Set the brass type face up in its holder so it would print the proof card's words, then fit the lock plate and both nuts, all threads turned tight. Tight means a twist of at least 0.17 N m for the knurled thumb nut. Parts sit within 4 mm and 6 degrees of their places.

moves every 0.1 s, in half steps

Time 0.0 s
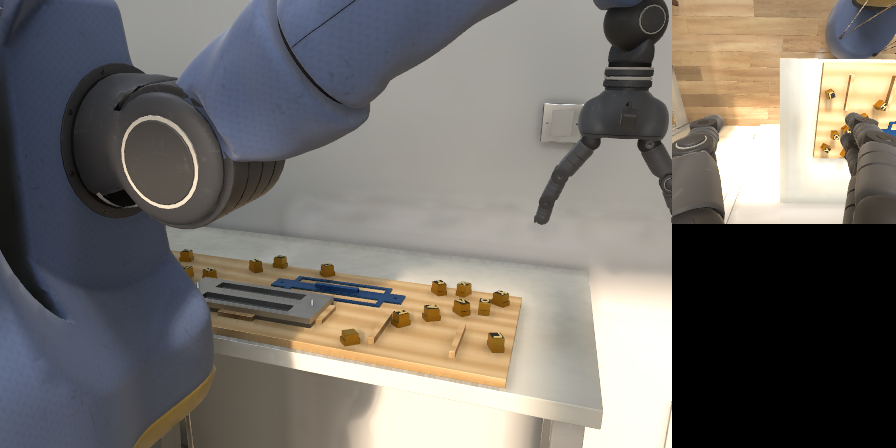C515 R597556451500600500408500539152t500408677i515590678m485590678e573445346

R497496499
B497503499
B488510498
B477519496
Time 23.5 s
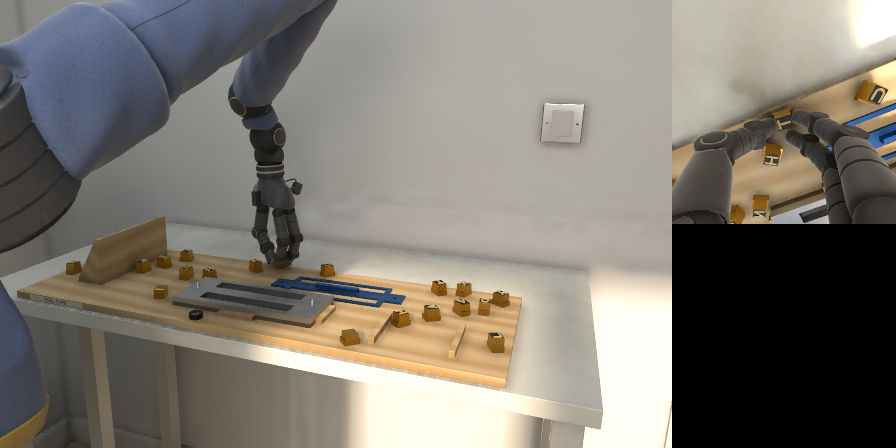C515 R465608557505600497570495429014t500479676i515519679m485513678e496462470

Rm500494499e516526504
Rt500501500i500496499m500499499e514524504
Rt500504499i500494498m500498498e512524505
Re512524505
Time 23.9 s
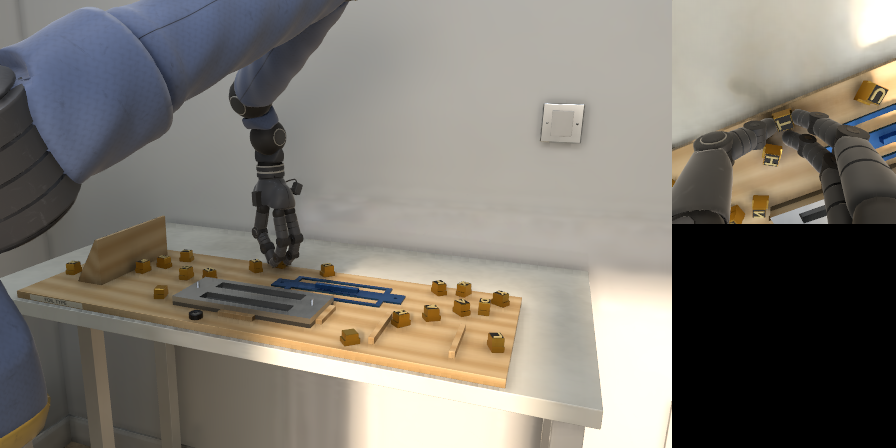C515 R465608557505600497570495429011t500480676i515518678m485508677e500466470

Rt500504499e512524505
Re514526504
Re514526504
Re512526505
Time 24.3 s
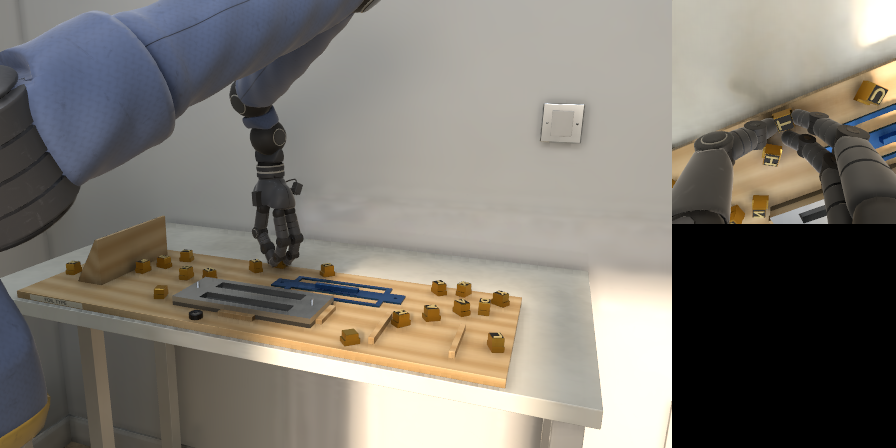C515 R465608557505600497570495429010t500480676i515518678m485508676e503470469

hold
R497496499
R497488499
R498476497
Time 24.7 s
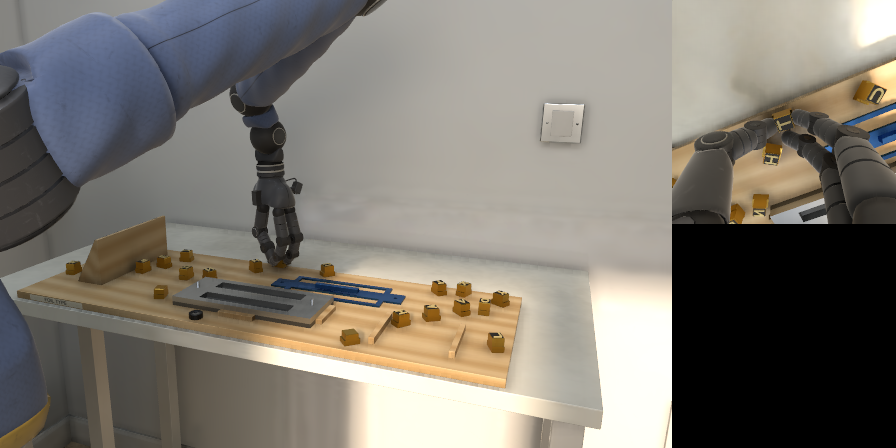C515 R465607557505600497570495429010t500480676i515518678m485508676e504471469

R499460487499508498500
R503452473499520498500
R509462456498538497500
R515476438498554497500
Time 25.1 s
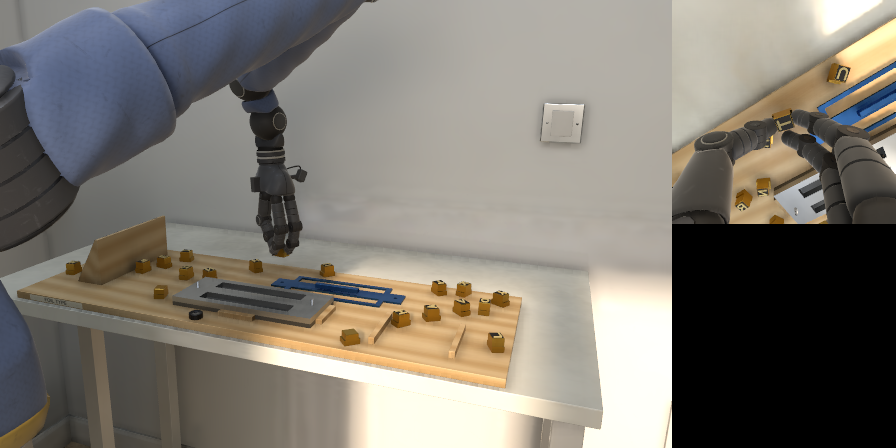C515 R467599549506600496554493416010t500480676i515518678m485508676e507467464

R520490419495568496500
R524496405494580494500e547504457
R526500400493586495500e549500449
R525498398492586498500e559514443
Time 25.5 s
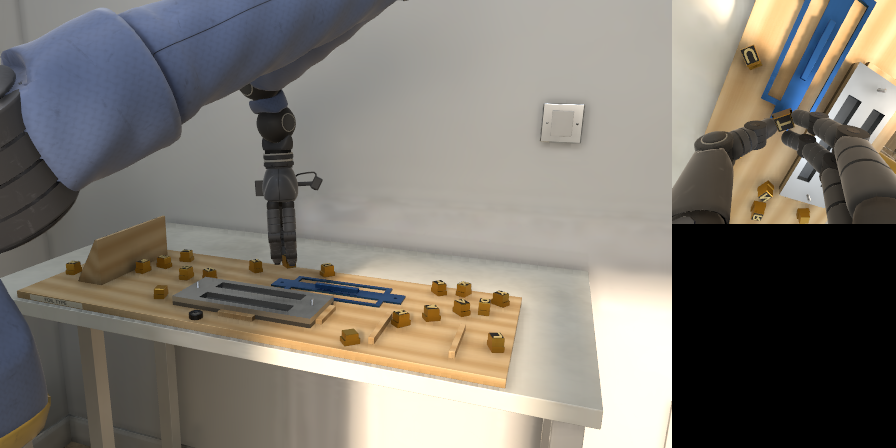C515 R473598530505599489498489401010t500480676i515518678m485508676e518467454

R526498400493586500500e569526435
R526498404491582501500e567530432
R521500416491570501500e558528437
R515500434493556500500e546526448
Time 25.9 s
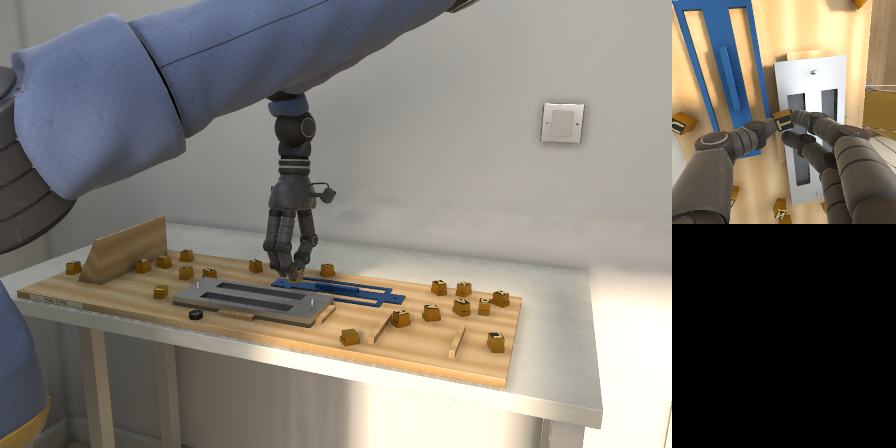C515 R478598511497599484446485417010t500480676i515518678m485508676e532472438

R509498456494540501500e534520462
R505498472496524500500
R501496486497510499500
hold
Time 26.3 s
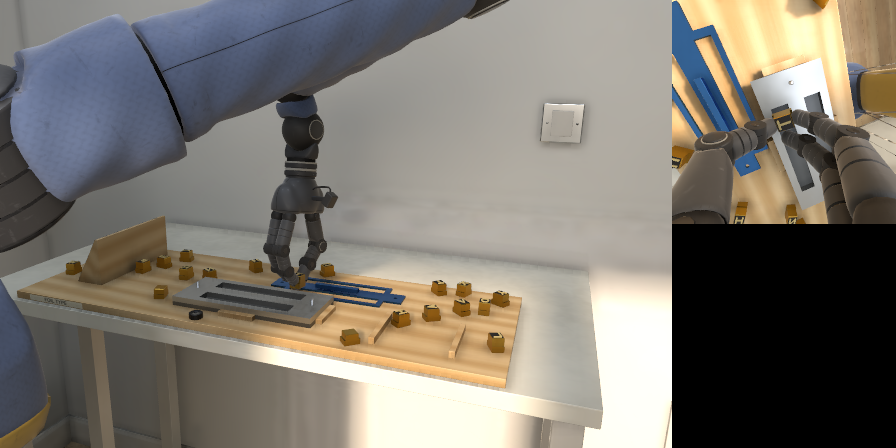C515 R480598505495598483434484427010t500480676i515518678m485508676e537474432

R497498499498500501500
hold
hold
R497500499
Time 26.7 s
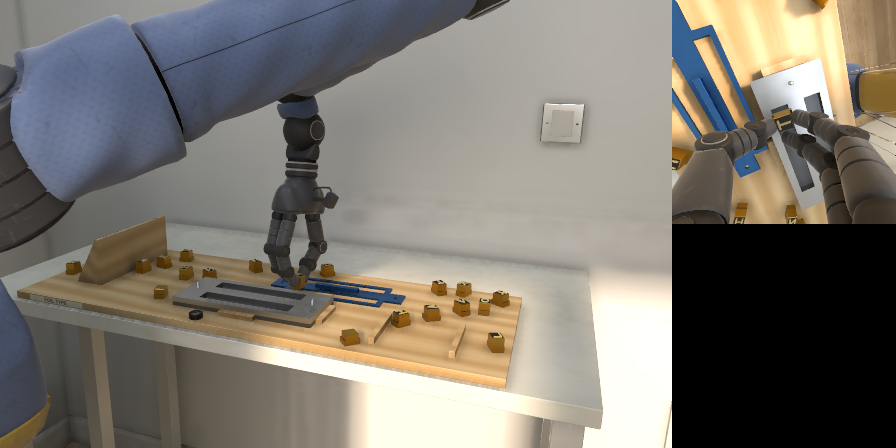C515 R480599505494598482434483427010t500480676i515518678m485508676e537474432

R498502497
R498504497502500499500
R498506497
R496508498
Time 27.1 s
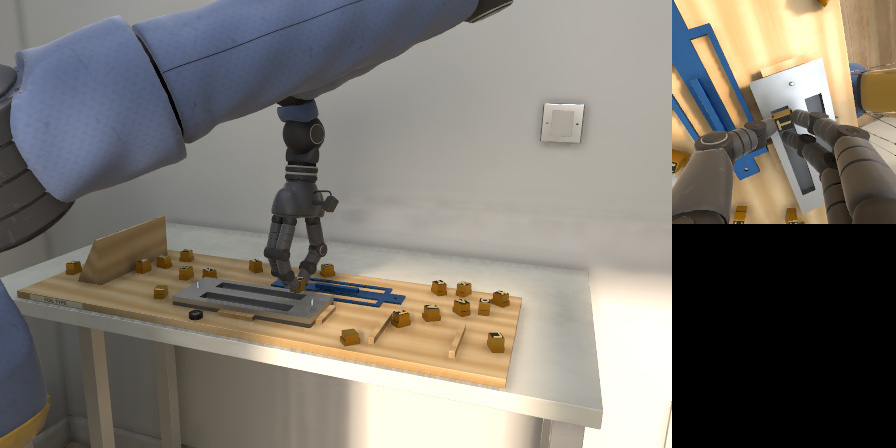C515 R480601505494598483434483427010t500480676i515518678m485508676e538475432

R497510499
R497510499
R497506499
R498502501
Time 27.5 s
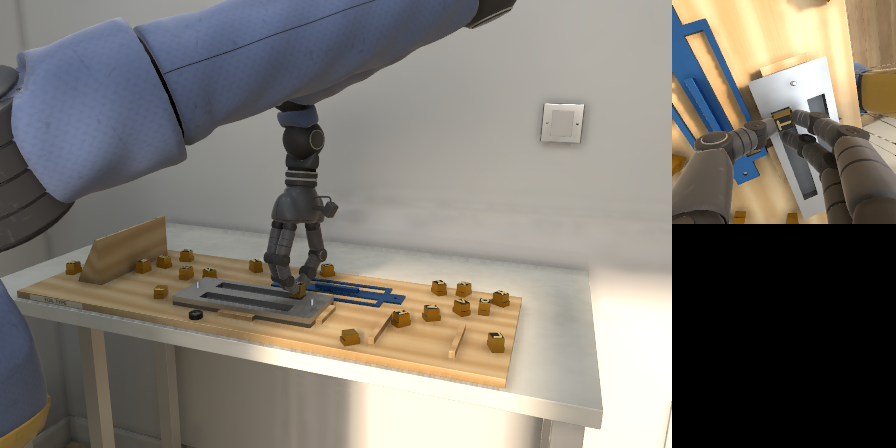C515 R480603505494598483434483427010t500480676i515518678m485508676e538477433

R499500503502500499500
R499500498506500499500
R498500497511500496500
R497502495513500495500
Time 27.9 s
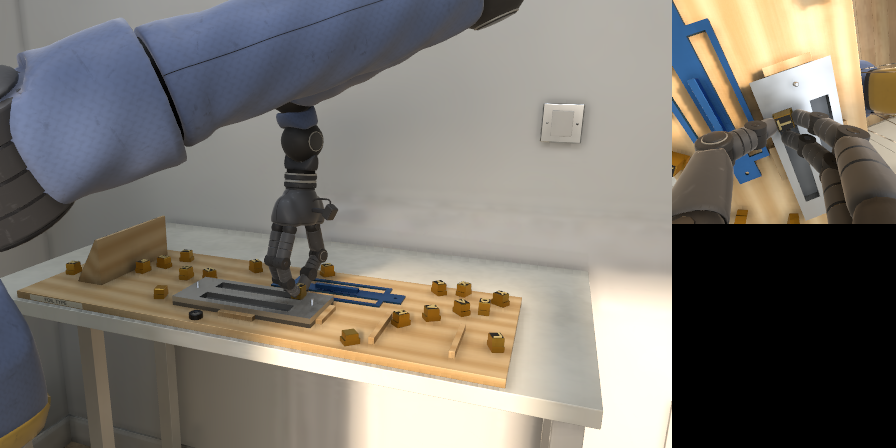C515 R480604505496599488433489426010t500481676i515519678m485508676e539477431

R497502495513500495500
R497502495511500496500
R497502495508500498500
hold
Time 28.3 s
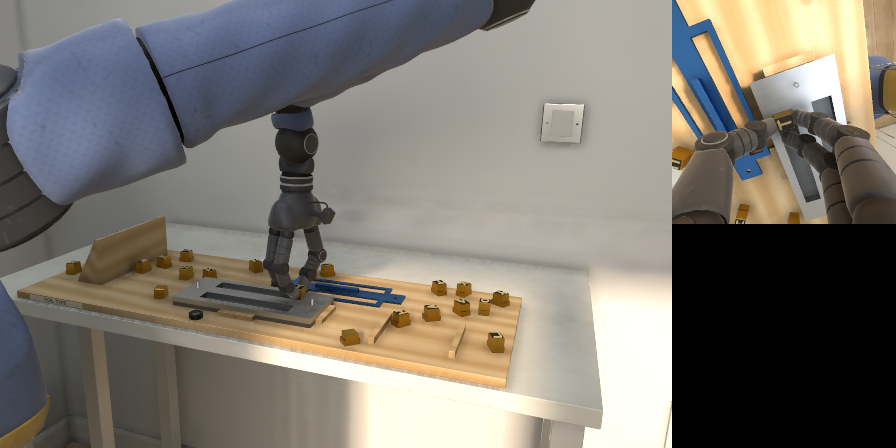C515 R480604505498600495433495426010t500481676i515519678m485508676e541478427

hold
hold
R497502499t500501499i500497499
Rt500499500i500499500
Rt500498500i500501500m500502500
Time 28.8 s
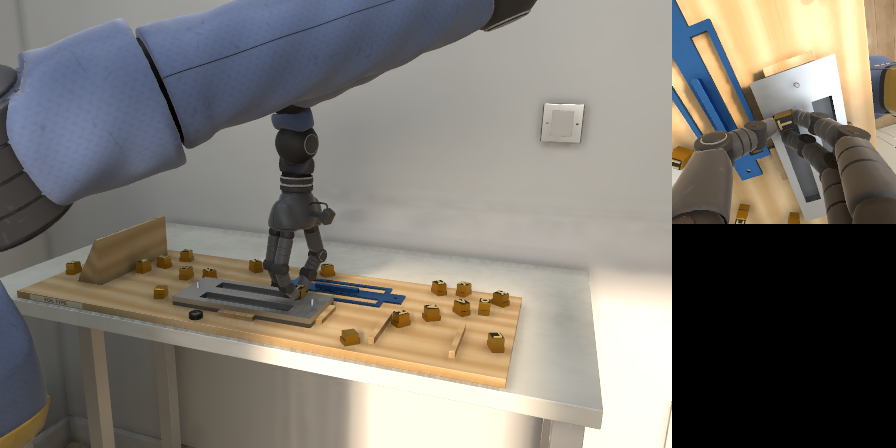C515 R480604505498600496433496426010t500481675i515519678m485508676e542478427

R497498499t500497501i500503500m500503500
R497490499t500495501i500504500m500505500
R493480504498496501500t500490501i500507500m500513501e494486501
R483472519500486500500i500505499m500515501
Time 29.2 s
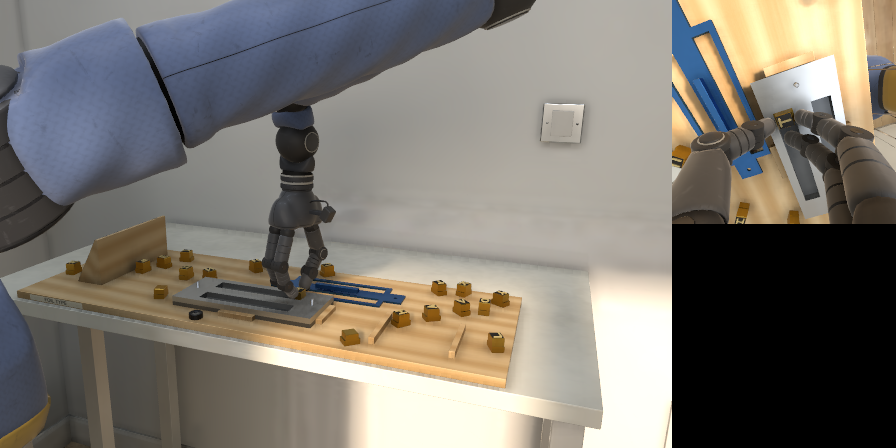C515 R480603505498600495433495426017t500477676i515523679m485511676e541477427

R474470538500476500500t500497500m500512501
R460482562499462498500i500501500m500507501
R447492584499448498500
R435498604500436500500e422488605
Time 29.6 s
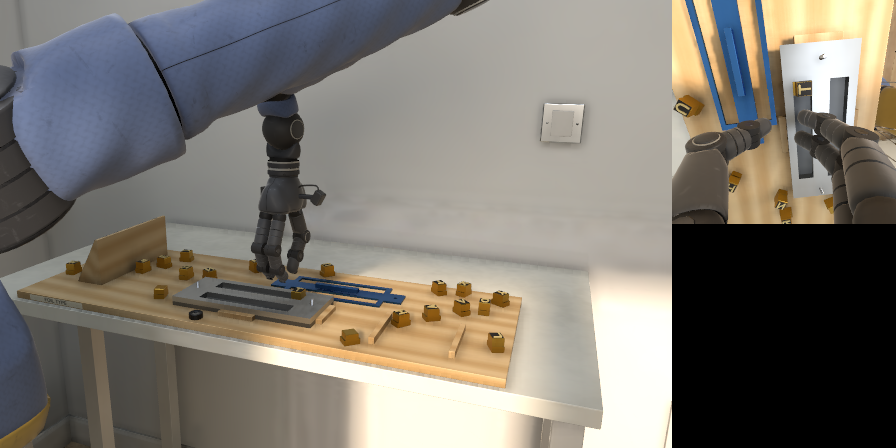C515 R474599515499600495452495413031t500472676i515527678m485525678e532473440

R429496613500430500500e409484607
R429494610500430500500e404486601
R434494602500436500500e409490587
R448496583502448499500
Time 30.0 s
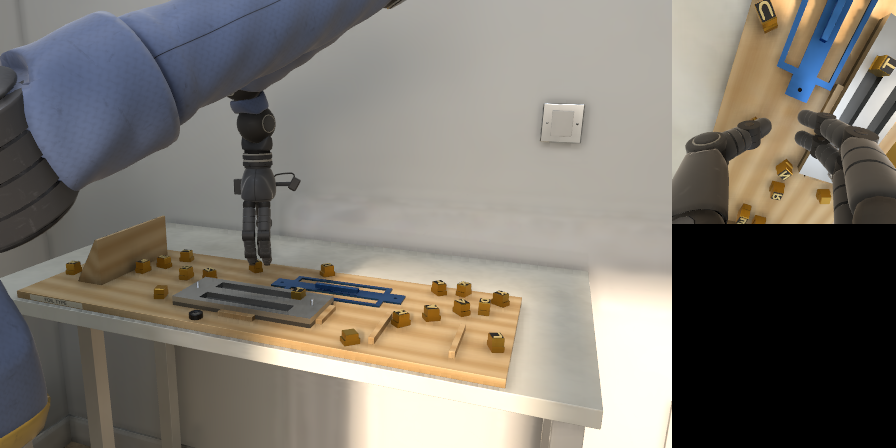C515 R458599541502600493506493400032t500472676i515527678m485526678e511469462

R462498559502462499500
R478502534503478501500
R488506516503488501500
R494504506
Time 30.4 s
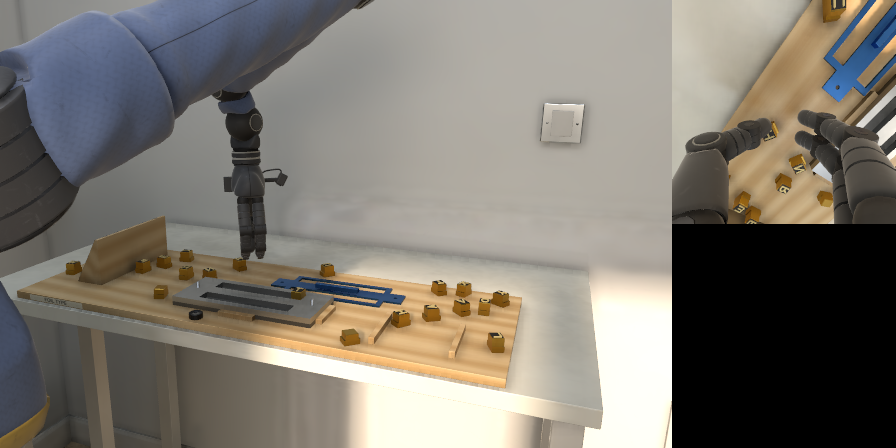C515 R453600550503600494524493403032t500472676i515527678m485526678e503469469

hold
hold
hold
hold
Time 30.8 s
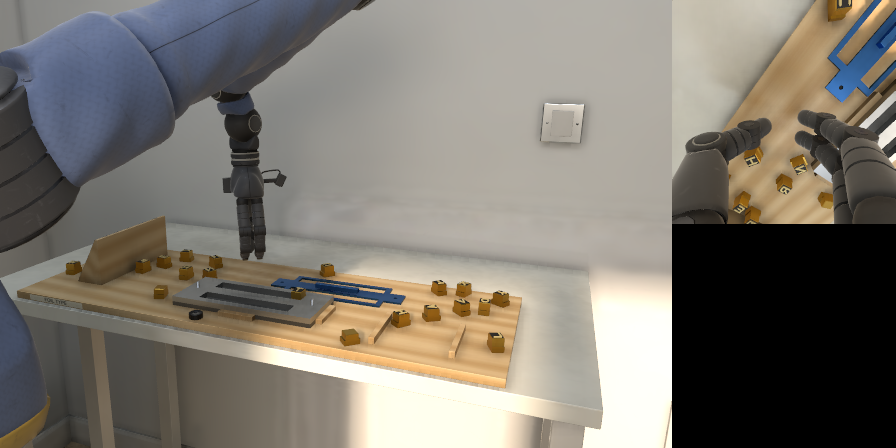C515 R452600550503600495526494404032t500472676i515527678m485526678e503469469

R489498502
R477498504500498500500
R455498510500494500500
R436496516501492497500
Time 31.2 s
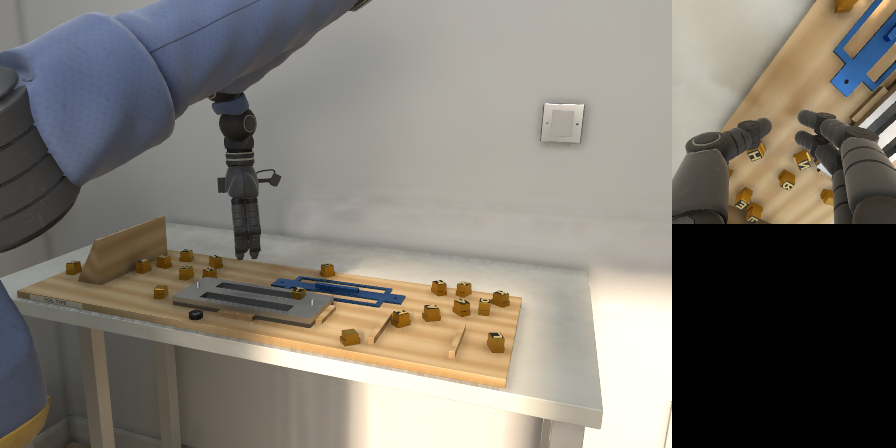C515 R447600552503600495528494404032t500472676i515527678m485526678e500469471

R428498518501490497500
R429498517500490500500e451504535
R447498512500492500500e462504526
R466496508e477502516
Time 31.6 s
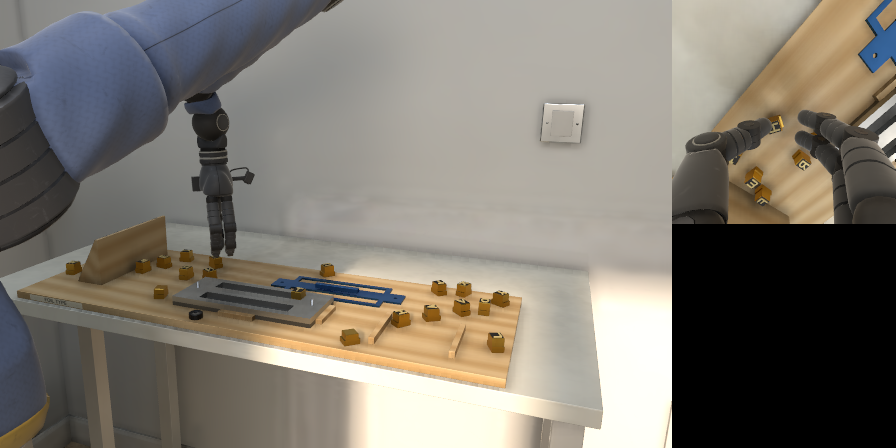C515 R434600555505600495534494406032t500472676i515527678m485526678e490469478

R483498503e491504508
hold
hold
R491500501i500498500m500499500
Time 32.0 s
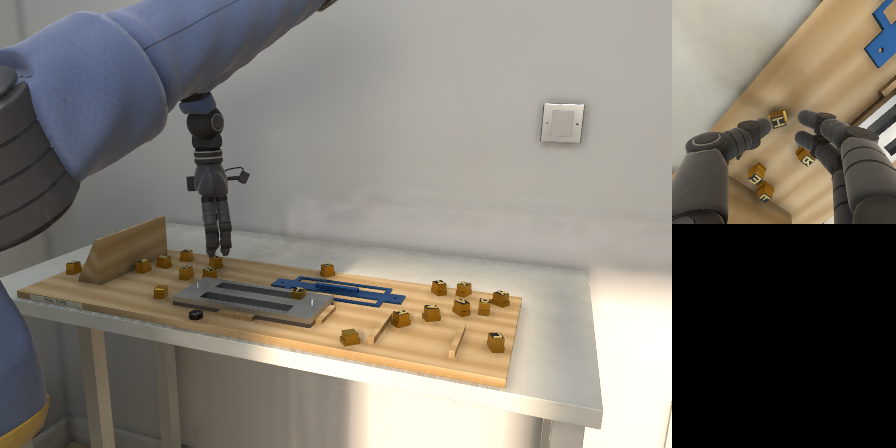C515 R432601556504600495534494406032t500472676i515527678m485526678e489469479

R486502504t500503499i500496499m500497499
R483504503t500500501i500499500m500499500
R484504504500502500500t500503499i500498499m500497499
R489508502t500499500i500499500m500500501
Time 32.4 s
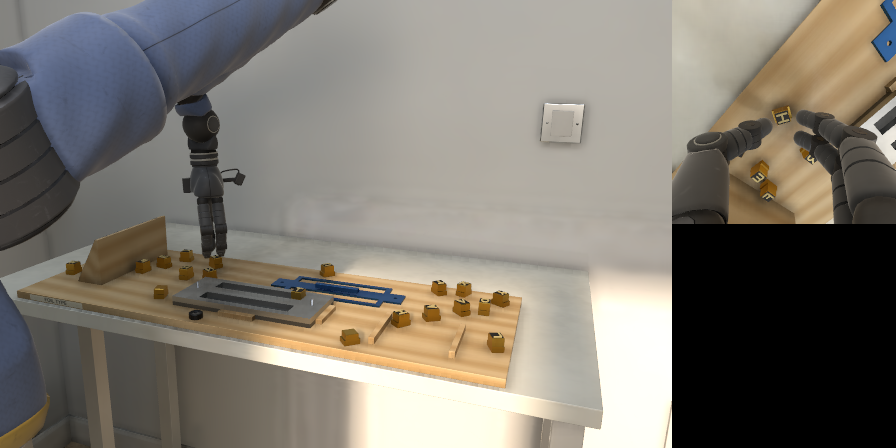C515 R430602556504600495534494406029t500473676i515525678m485524678e487470480

R496512500t500503499i500497499m500497499
R499516498t500500501i500500501m500501500
R497520499t500503500i500498500m500498500
R497518499t500499501i500502501m500502501
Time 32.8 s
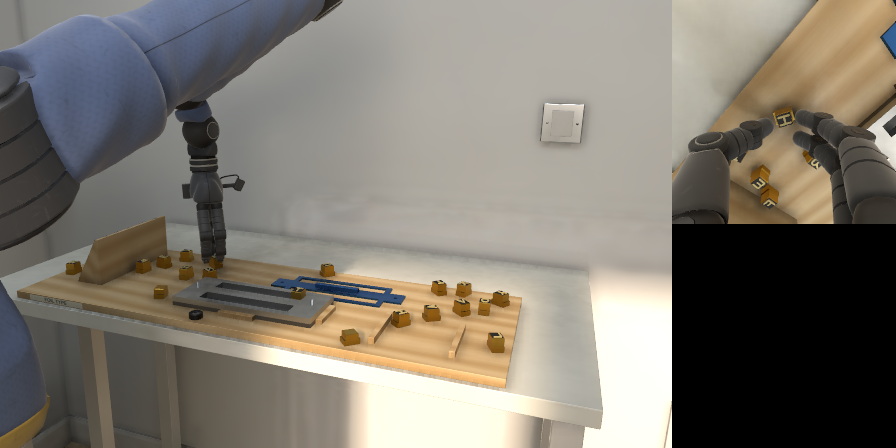C515 R429605557504600495534494406026t500475676i515523678m485523677e487473481

R497512499
hold
hold
hold
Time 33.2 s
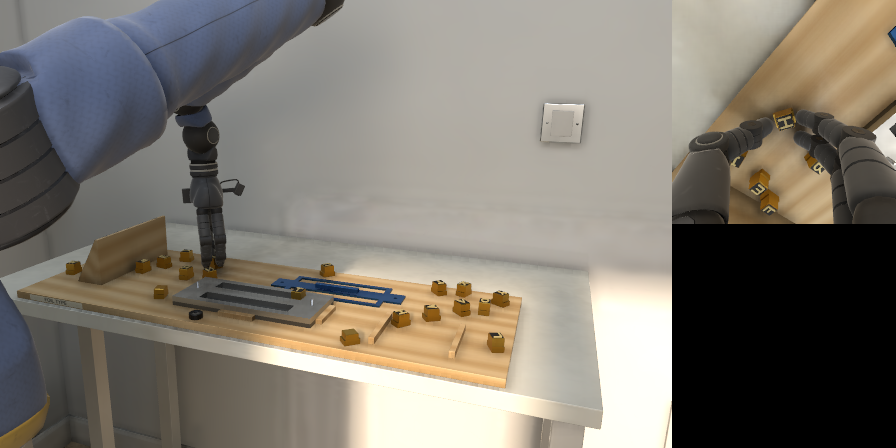C515 R429607557504600495534494406027t500474677i515525678m485524678e487474482

hold
R499498498t500504500i500495500m500496500
Rt500505500i500494500m500495500
Rt500505500i500494500m500495500
R497498499t500505500i500494500m500495500
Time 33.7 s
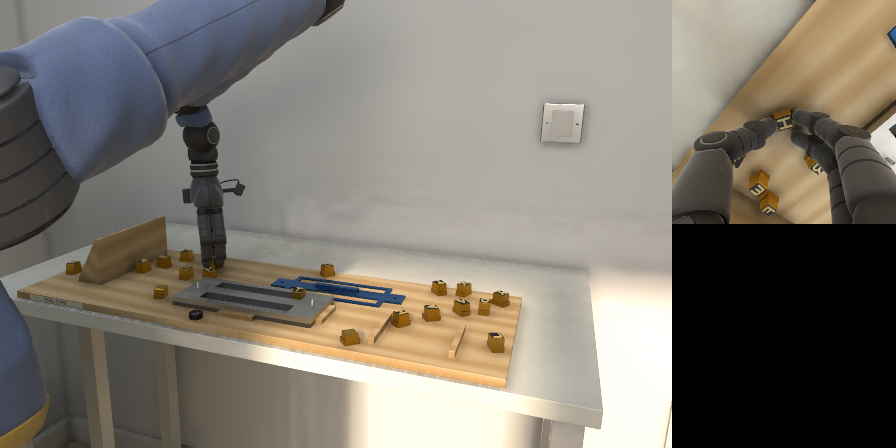C515 R429607556504600495534494406018t500479677i515519679m485520678e487474482

Rt500505500i500498500m500495500
Rt500500499i500499499m500495500
Rt500499500m500495500
Rm500495500
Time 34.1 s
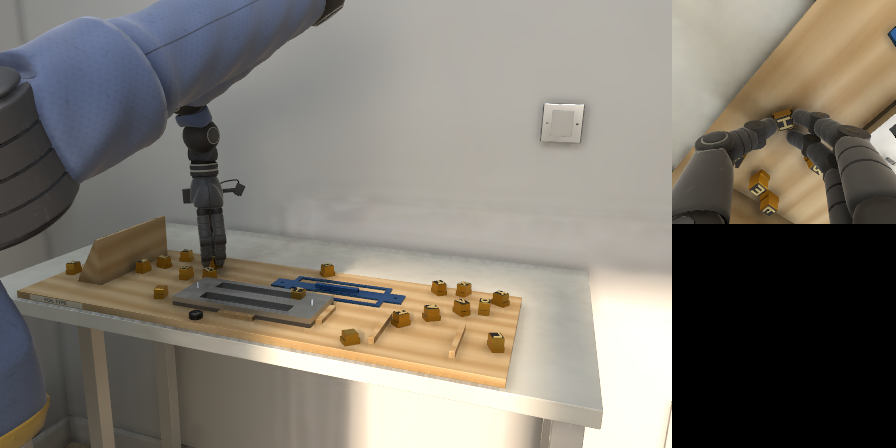C515 R429607557504600495534494406015t500479677i515519678m485514678e487474482

Rm500495500
Rm500494500
Rt500503499m500499499
Rt500506498i500496499m500498499
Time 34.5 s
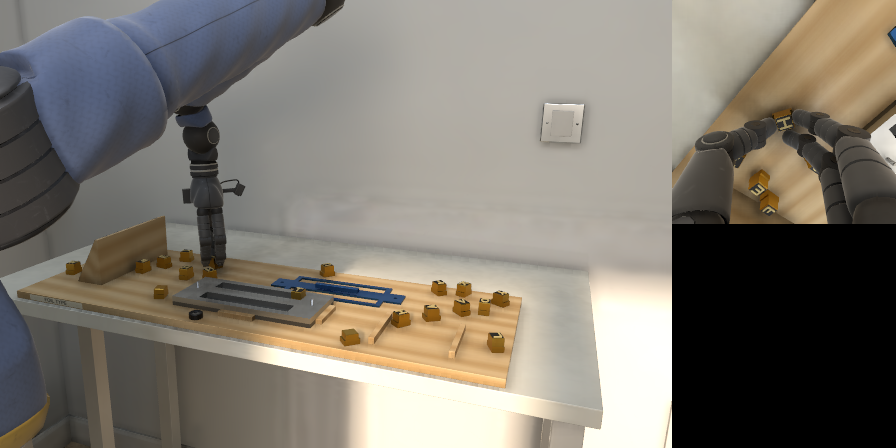C515 R429607557504600495534494406012t500480677i515519678m485509678e487474482

Rm500499499
Ri500495498m500498499
Ri500494498
hold
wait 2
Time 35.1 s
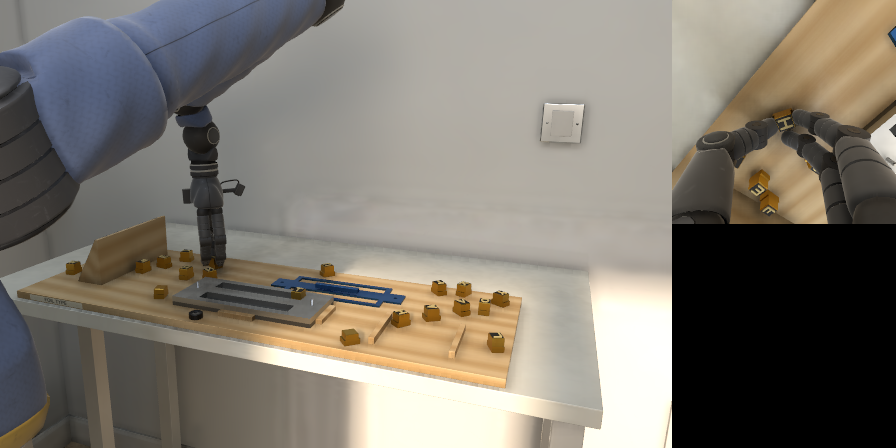C515 R429608557504600495534494406009t500481676i515519678m485507677e487474482

R499488498
R501476495500502500500
R510466485500508500500
R521464472499516498500
